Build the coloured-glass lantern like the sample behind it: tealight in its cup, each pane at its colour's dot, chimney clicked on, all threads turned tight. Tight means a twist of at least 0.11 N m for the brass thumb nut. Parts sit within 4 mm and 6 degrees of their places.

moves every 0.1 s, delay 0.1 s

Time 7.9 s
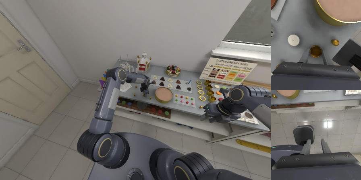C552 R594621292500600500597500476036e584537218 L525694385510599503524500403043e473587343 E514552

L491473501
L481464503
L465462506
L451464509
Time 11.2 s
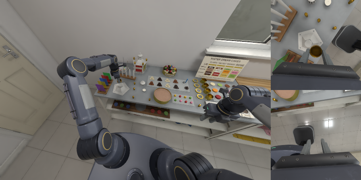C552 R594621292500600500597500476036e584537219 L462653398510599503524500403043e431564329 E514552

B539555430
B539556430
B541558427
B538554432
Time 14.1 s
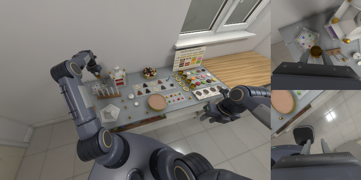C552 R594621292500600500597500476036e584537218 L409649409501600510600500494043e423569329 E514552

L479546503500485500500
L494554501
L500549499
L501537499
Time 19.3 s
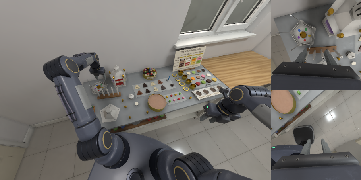C552 R594620292500600500597500476036e584537218 L425649398499600508600501494060e427558322 E514552

L560511469498521500500
L562512468498522500500
L560512469498522500500
L559512469498522500500
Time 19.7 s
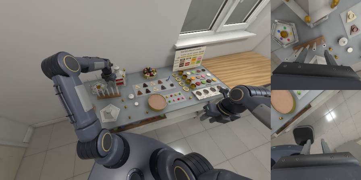C552 R594620292500600500597500476036e584537218 L450654385501600505594501465060e433552318 E514552

L559511469498521501500
L561512468498521501500
L559513470498520501500e521503510
L557517471499519500500
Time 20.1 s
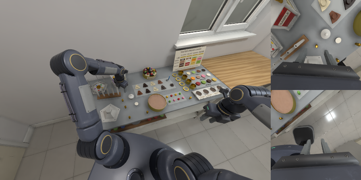C552 R594620292500600500597500476036e584537218 L474659372501600502579501438060e441551320 E514552

L555525471499518500500
L547534475499516500500
L536543481499513501500
L522543487499510500500
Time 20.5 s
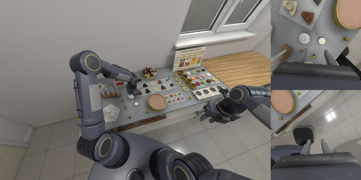C552 R594621292500600500597500476036e584537218 L496670361500600500560500420060e453555326 E514552

L511536493500507500500
L503524498500504500500
L500516499
L499510499
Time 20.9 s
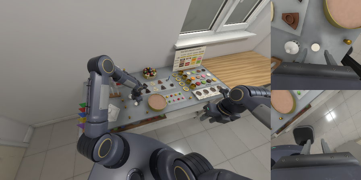C552 R594621292500600500597500476036e584537218 L503685358499600500551500414060e462564333 E514552

hold
hold
hold
hold
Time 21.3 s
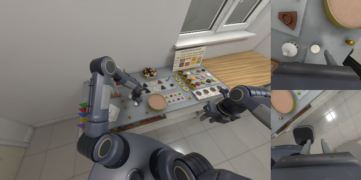C552 R594621292500600500597500476036e584537218 L503687358499600499551500414060e463566334 E514552

hold
hold
hold
L498500500
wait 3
L499506500501500499500
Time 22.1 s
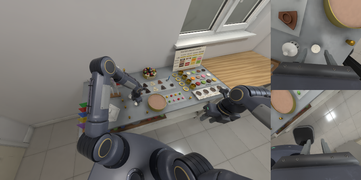C552 R594621292500600500597500476036e584537218 L502687358499600499551500414060e462566334 E514552

L499512500
L499515500
L500513500
L499508500
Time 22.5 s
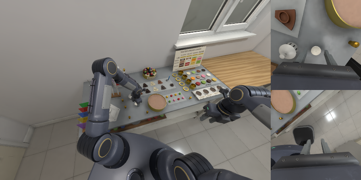C552 R594621292500600500597500476036e584537218 L502692358500600500551500414060e464568336 E514552

hold
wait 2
L500500499500500500476
hold
hold
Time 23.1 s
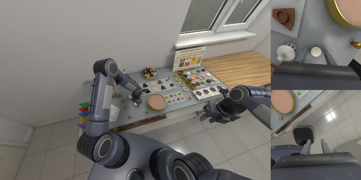C552 R594621292500600500597500476036e584537218 L502694358500600500551500414060e464570336 E514552

L499499499
hold
hold
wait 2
L499493500
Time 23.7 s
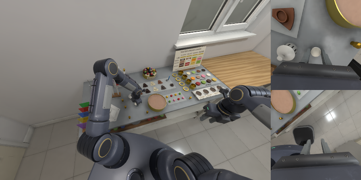C552 R594621292500600500597500476036e584537218 L502694358500600500551500414037e464570336 E514552

L499484500
L497470501500497500500
L493457502500493500500
L482449507500488500500
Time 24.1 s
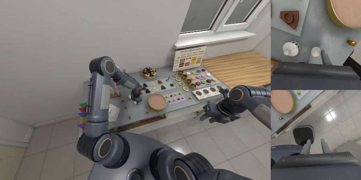C552 R594621292500600500597500476036e584537218 L501685359500600500554500416037e462566334 E514552

L470448513500484500500
L458454520500481500500
L450462525500480500500
L446473527500479500500
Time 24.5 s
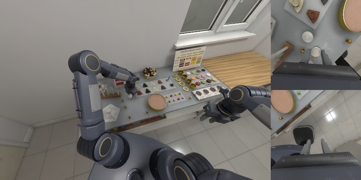C552 R594621292500600500597500476036e584537218 L488666365500600501571500430037e450554325 E514552

L443479527500477500500
L442482527499476500500
L440482529500474500500e478503496
L442483528500474500500e481505499
